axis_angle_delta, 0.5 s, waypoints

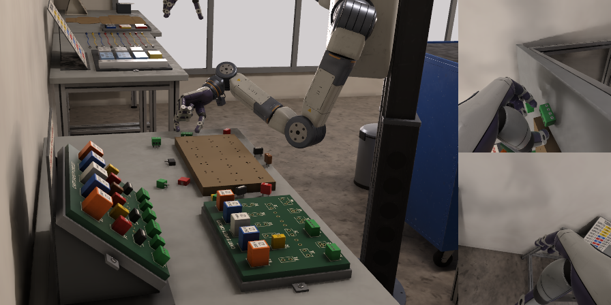R 614 -64 327, 0 0 -100, 100 0 0, 96, tips 15 -12 123, 21 106 124, 4 106 125, -13 107 122, -28 104 102. L 527 222 27, -8 77 -63, -99 -10 0, 27, tips 15 -18 124, 15 -76 126, 6 -43 74, -10 -40 66, -21 -39 60. Base. Camera 149 1815 554, 14 -93 -35, -99 -17 4

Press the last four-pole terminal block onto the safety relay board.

right position: 0.0 0.0 0.0
left position: 0.0 0.1 -1.7; gripper: 2.7; thumb: 0.0 0.0 0.0; index: 0.0 0.0 0.0; middle: 0.0 0.0 0.0; ring: 0.0 -0.1 0.0; little: 0.0 0.0 0.0
base: 0.0 0.0 0.0
